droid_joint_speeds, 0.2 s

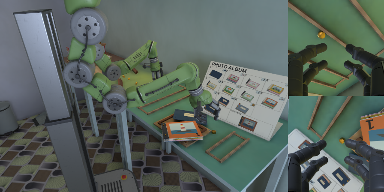R joints 10 -23 52 84 148 103 -11, 535 -277 120, 46 -8 -88, -76 49 -44, 33, tips 18 -25 147, 18 25 146, -18 24 146, -18 -24 147. L joints 15 -2 22 96 135 130 -2, 502 296 85, 22 1 -98, 51 85 13, 33, tips 18 25 147, 18 -24 146, -18 -24 146, -18 24 146. Torso joints 796. Base. Camera 68 -895 611, 23 86 -46, 96 -28 -5

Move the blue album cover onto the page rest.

[0.01, -0.04, 0.08, -0.03, -0.04, 0.12, -0.39, 0.52, 0.000, -0.058, 0.000, 0.000, 0.056, 0.000, 0.000, 0.059, -0.004, 0.000, -0.056, 0.000, -0.08, 0.02, 0.04, -0.04, -0.09, 0.13, -0.01, 0.52, 0.000, 0.053, 0.000, 0.000, -0.057, 0.000, 0.000, -0.057, 0.000, 0.000, 0.056, 0.000, 0.000, 0.000, 0.000, 0.00]
